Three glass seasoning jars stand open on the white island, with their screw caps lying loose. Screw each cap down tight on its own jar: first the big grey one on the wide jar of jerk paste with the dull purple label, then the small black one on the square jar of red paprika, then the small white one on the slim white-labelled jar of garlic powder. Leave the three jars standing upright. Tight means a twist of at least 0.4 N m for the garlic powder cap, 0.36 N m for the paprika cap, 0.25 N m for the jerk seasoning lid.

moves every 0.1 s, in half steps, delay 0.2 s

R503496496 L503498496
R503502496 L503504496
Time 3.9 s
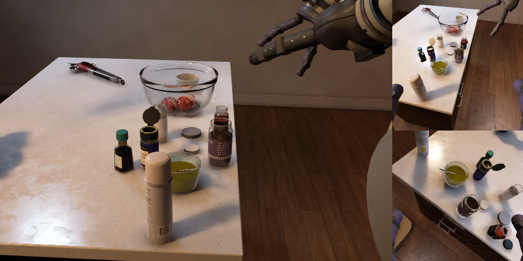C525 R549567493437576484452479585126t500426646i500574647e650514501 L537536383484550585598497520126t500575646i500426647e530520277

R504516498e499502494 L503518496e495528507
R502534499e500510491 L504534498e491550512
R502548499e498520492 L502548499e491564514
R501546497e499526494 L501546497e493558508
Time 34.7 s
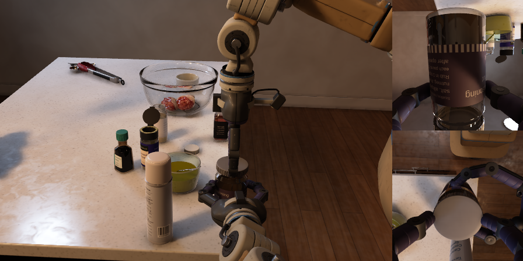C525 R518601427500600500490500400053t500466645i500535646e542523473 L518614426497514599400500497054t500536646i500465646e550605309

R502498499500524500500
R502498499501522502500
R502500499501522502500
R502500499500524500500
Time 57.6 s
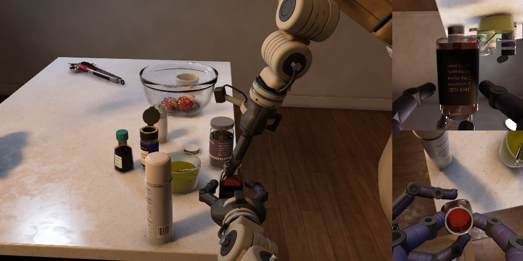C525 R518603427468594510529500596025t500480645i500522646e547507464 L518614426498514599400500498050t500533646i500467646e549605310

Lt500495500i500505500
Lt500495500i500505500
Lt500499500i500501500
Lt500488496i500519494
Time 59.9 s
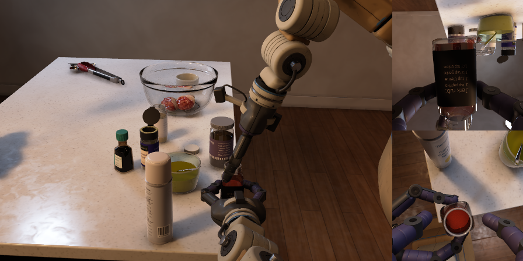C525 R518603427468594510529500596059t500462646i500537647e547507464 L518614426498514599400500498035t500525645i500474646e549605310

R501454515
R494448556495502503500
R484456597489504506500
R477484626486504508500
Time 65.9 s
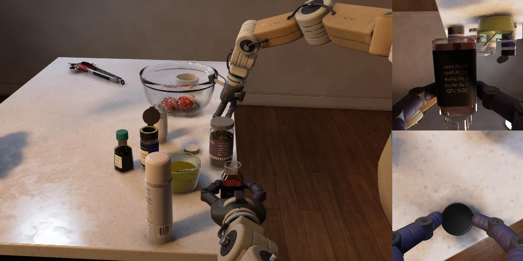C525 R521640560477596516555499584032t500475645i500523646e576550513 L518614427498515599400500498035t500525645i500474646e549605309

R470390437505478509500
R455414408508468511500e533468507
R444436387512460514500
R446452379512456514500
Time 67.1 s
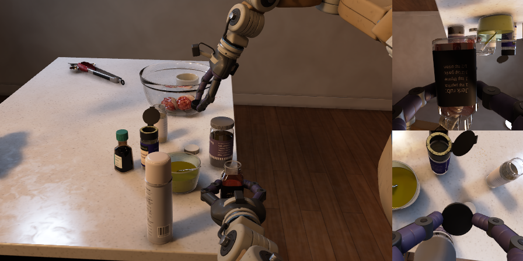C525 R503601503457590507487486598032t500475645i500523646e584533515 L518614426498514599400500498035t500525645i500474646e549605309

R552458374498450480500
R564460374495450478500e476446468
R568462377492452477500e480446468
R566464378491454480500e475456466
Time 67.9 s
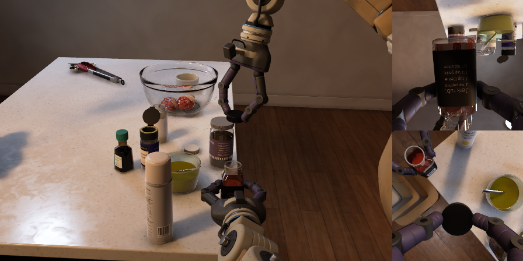C525 R522587453481597483426498568032t500475645i500523646e573515503 L518614426498514599400500498035t500525645i500474646e549605310

R503498460496488500500
hold
hold
hold
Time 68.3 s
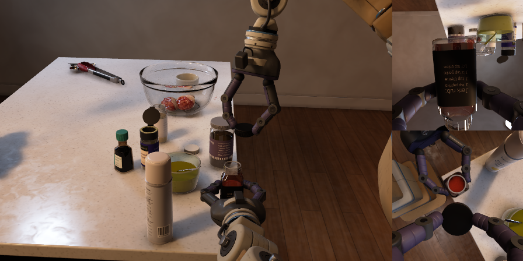C525 R524587437485596478416500554032t500475645i500523646e567512497 L518614426498514599400500498035t500525645i500474646e549605310

R503496496
hold
R501502493495500503500
R495514487488500507500 Lt500468486i500547474
R492528481482500512500
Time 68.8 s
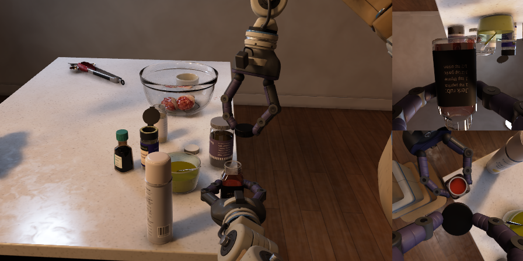C525 R524587437486596477415500553032t500475645i500523646e567512497 L518614426498514599400500498035t500525645i500474646e549605310

R489536476478500514500 L502496499
R489536476478500514500
R491528480482500512500
R494520485487500509500
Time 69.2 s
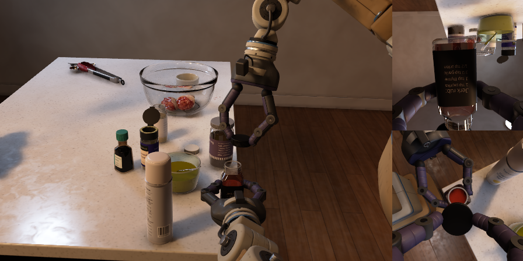C525 R522592434479592466415501553032t500475645i500523646e567519502 L518614427498515599400500498035t500525645i500474646e549605310

R498516488
R499512489
R498508488
R496502488
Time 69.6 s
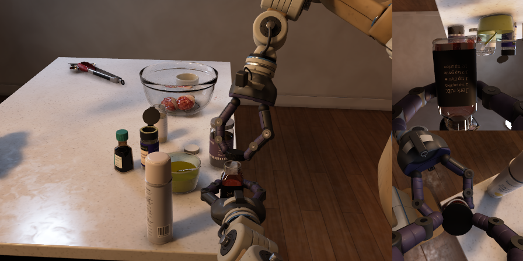C525 R520597431474587458415500553032t500475645i500523646e568525505 L518614427498515599400500498035t500525645i500474646e549605310

R496498488502500499500
R497496490509500495500
R501498493519502490500
R501500493525500484500
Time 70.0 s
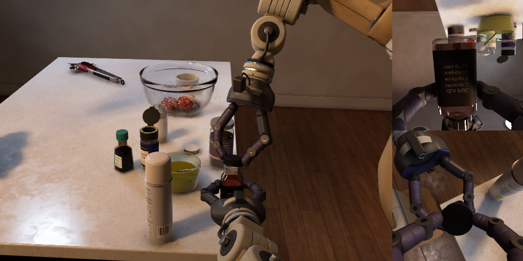C525 R519599429474587458415500553032t500475645i500523646e565526503 L518614427498515599400500498035t500525645i500474646e549605310

R501500493527500483500
R500500496520500487500e468466445
R501498497511500494500
R504496498504500500500
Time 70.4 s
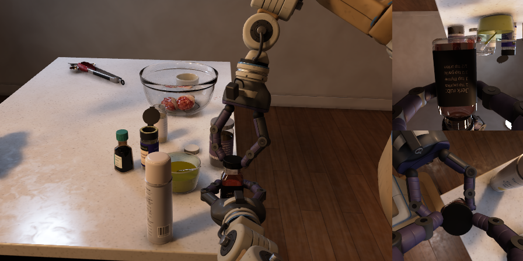C525 R518599428483594472415501553032t500475645i500523646e557519493 L518614426498514599400500498035t500525645i500474646e549605310

hold
hold
hold
hold
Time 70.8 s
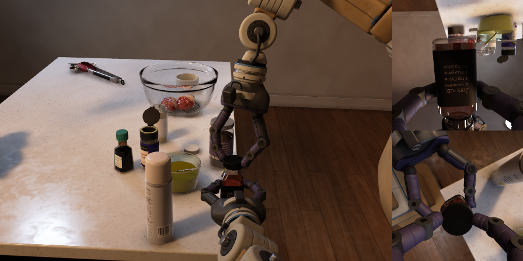C525 R519599428485596477415500553032t500475645i500523646e555516489 L518614427498515599400500498035t500525645i500474646e549605310

hold
R502500499
hold
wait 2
R503500496
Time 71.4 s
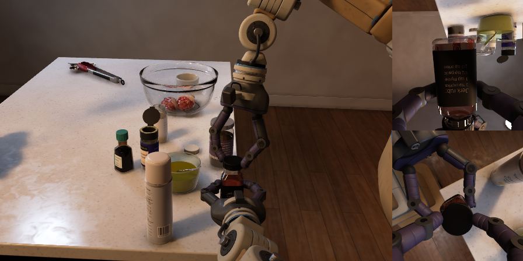C525 R518600428485596477415500553032t500475645i500523646e555516489 L518614427498515599400500498035t500525645i500474646e549605310

R503504496
R503504496504500495500 Lt500467485i500546475
R501502497513500491500
R502498495520500487500
R501498493523500488500
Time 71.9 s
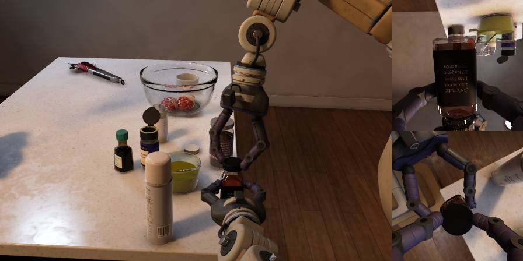C525 R518601428486596477415500553032t500475645i500524646e554516489 L518614427498515599400500498035t500525645i500474646e549605310

R502498495525500487500
R503500496525500487500
R503500496518500488500
hold
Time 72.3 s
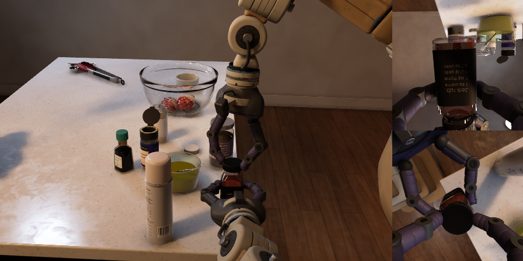C525 R518601428495600492415500553032t500475645i500524646e549512477 L518614426498515599400500498035t500525645i500474646e549605310

R503500501504500498500
hold
hold
R504500498
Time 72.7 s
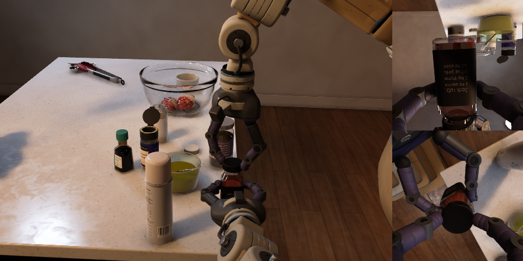C525 R518601428501600500416501553032t500476645i500524646e547511470 L518614426498515599400500498035t500525645i500473646e549605310

hold
hold
hold
hold
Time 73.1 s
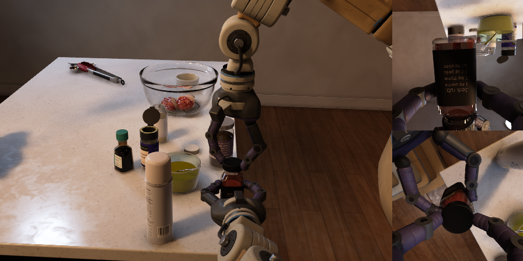C525 R518601428500600500415500553032t500476645i500524646e547511470 L518614427498515599400500498035t500525645i500473646e549605310

R503500501500502500500
R504500500500524500500
R504500500500552500500
R504500500500584500500
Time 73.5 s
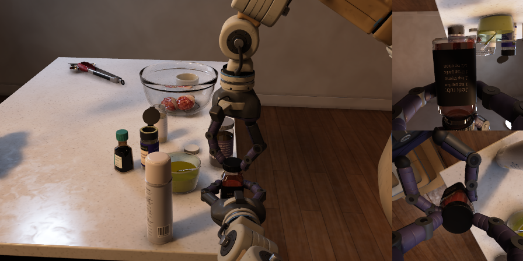C525 R518601428500600500416500554032t500476645i500524646e547511470 L518614427498515599400500498035t500525645i500474646e549605310

R504500500500604500500
R504500500502612499500
R504500498502614499500
R504498498500616500500
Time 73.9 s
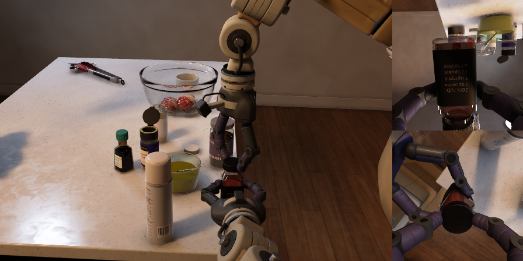C525 R518601428500600499454501589032t500476645i500524646e546513472 L518614427498514599400500498035t500525645i500473646e549605310

R505500497500618500500
R506500499500616500500
R504498498502616499500
R504498498502616499500
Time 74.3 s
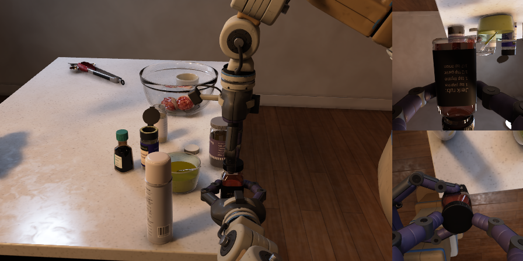C525 R518601428500600499532501595032t500475645i500524646e545516473 L518614426498514599400500498035t500525645i500473646e549605310

R504500495500618500500
R504500498500616500500
R504500498500616500500
R503498496500614500500
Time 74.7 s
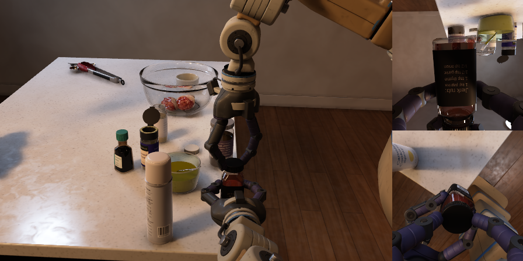C525 R519601428500600500591500541032t500475645i500523646e543520473 L518614426498514599400500498035t500525645i500473646e549605310

R503498496500616500500
R503500496500616500500
R504500498500616500500
R502500499500616500500
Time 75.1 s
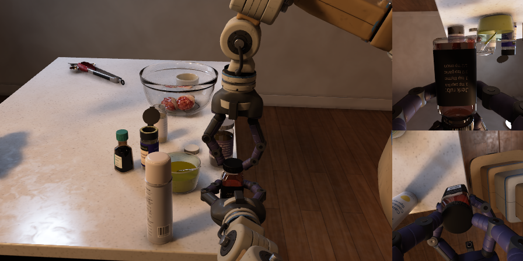C525 R518601427500600500593500462032t500475645i500523646e542523474 L518614426498515599400500498035t500525645i500473646e549605310

R502498499500612500500
R501498497502600499500
R501498497502582499500
R502500499501560502500
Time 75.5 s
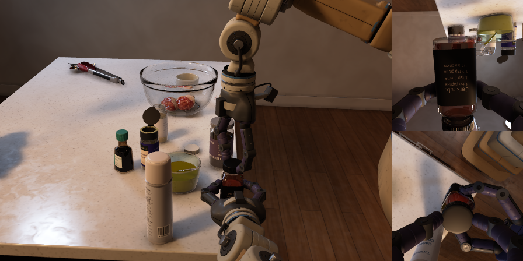C525 R518601427500600500537500407032t500475645i500524646e542523474 L518614427498514599400500498035t500525645i500473646e549605310

R504500498501546502500
R504498498500532500500
R502498499500526500500
R502500499500524500500
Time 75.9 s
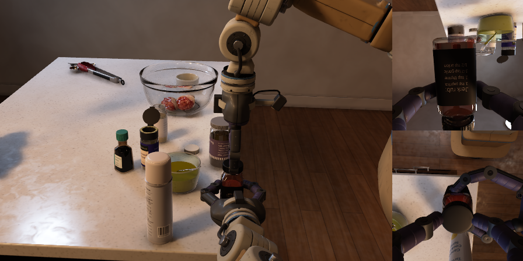C525 R518601427500600500491500400032t500476645i500524646e542523473 L518614426498515599400500498035t500525645i500473646e549605310

R502500499500522500500
R504498498501522502500
R504498498501524502500
R502500499500524500500
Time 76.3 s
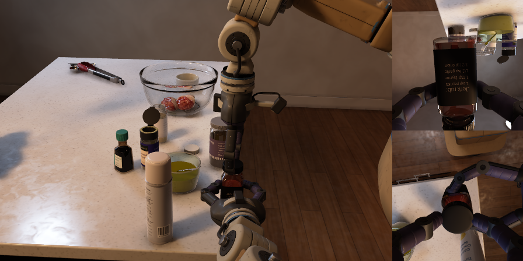C525 R518601427500600500474500403032t500475645i500524646e542523473 L518614426499515599400500499035t500525645i500474646e549605310

R502500499500524500500
R502500499500518500500
R504498498500512500500
R504498500500510500500
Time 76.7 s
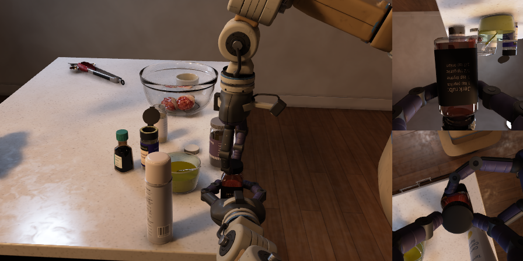C525 R518602427500600500460500409032t500475645i500524646e542523473 L518614426499515599400500499035t500526646i500474645e549605310

R503500501501510502500
R502500499501510502500
R502498499500510500500
R504498498502510499500
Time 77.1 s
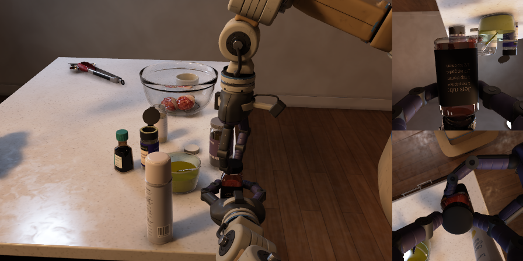C525 R518601427500600500454500411032t500476645i500524646e542523473 L518614427499514599400500499035t500526646i500475645e549605310

R502500499502510499500 Lt500466483i500544477
R502500499500510500500
R502500499500510500500
R504498500501510502500
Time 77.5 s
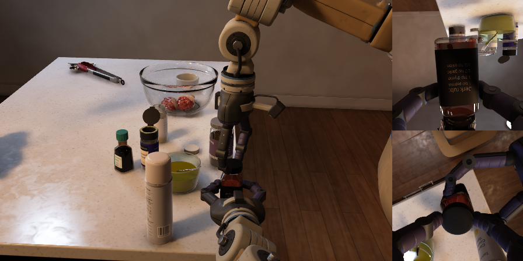C525 R518601427500600500449500414032t500476645i500524646e542523473 L518614427499515599400500499035t500526646i500475645e549604310

R504498500501510502500
R502500499500510500500
R502500499502508499500
R504500498502510499500
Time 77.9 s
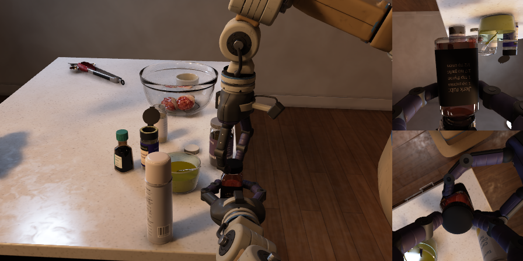C525 R518601427500600500444500417032t500476645i500524646e542523473 L518614427499514599400500499035t500526646i500475645e549605310

R504498498500510500500
R504498498500510500500
R503500501500510500500
R503500501500510500500
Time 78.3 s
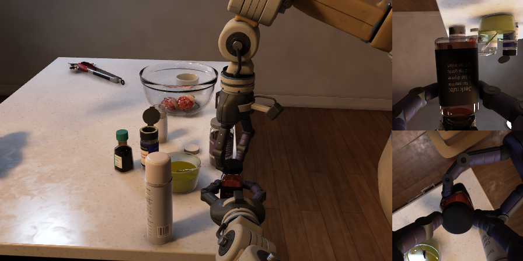C525 R518602427500600500440500420032t500476645i500524646e542523473 L518614427500514599400500500035t500526646i500475645e549604310

R502498499500510500500
R504498498502510499500
R504500498502510499500
R504500498501512502500
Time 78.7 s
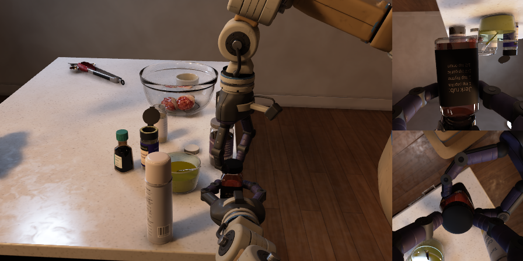C525 R518602427500600500436500423032t500476645i500524646e542524473 L518614427500515599400500500035t500526646i500475645e549604310

R504500498501512502500
R504498500500510500500
R503498501500510500500
R502500499500512500500
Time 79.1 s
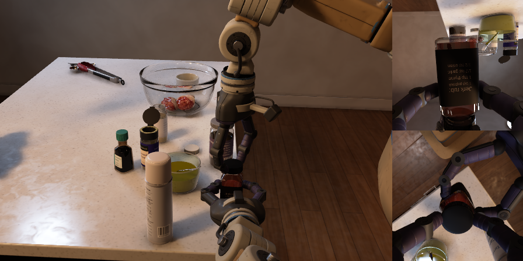C525 R518602427500600500432500427031t500476645i500524646e542523473 L518614427500515599400500500035t500526646i500475645e549604310

R504498498500498500500 L504498498500500500500
Li500544479
hold
hold
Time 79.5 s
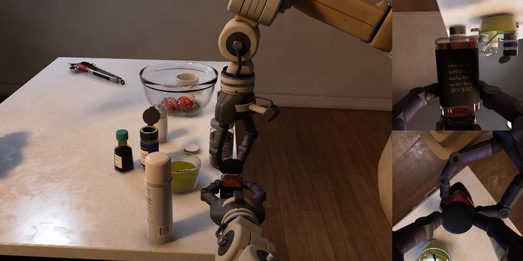C525 R518602427500600500430500428031t500476645i500524646e542523473 L518614427501514599400500501035t500526646i500475645e548604310

hold
Rt500517494i500474490
Rt500500499i500499500
Rt500498500i500502500 Lt500465482
Rt500496500i500504500
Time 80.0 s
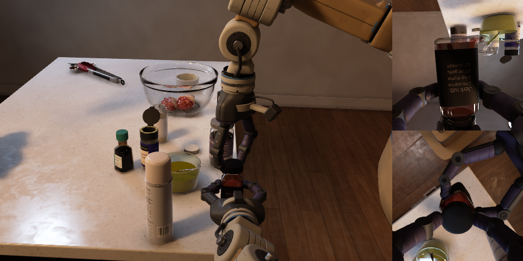C525 R518602427500600500432500427032t500475645i500524646e542523473 L518614427501514599400500501035t500526646i500475645e548604310

Rt500492500i500510500 Lt500466483i500546476
Rt500490501i500510500 Lt500469485i500548474
Ri500507500 L502496499
Rt500498501
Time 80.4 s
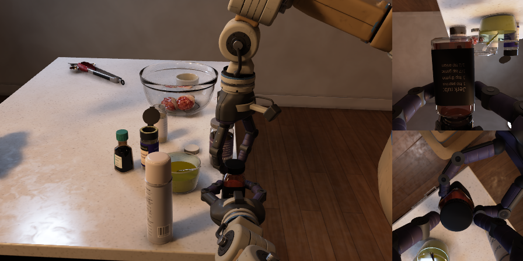C525 R518602428500600500431500427042t500470645i500528646e542523473 L518614426500515599400500500035t500523644i500472647e549604310

R503498496500488500500e502492495
R504498498500466500500e507476492
R504496498501436502500e514458488
R504496498501410502500e514460488
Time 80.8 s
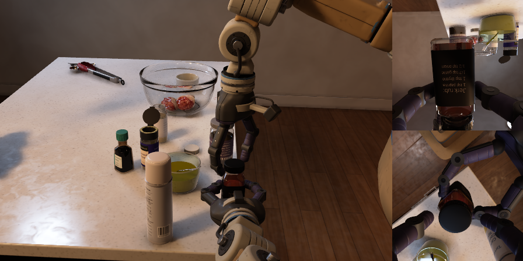C525 R518602427500600500433500426055t500464646i500535646e542523473 L518614427500515599400500500035t500523644i500472647e549604310

R504496498500394500500
R504496498500386500500
R502498499500384500500e504488495
R503498501500386500500
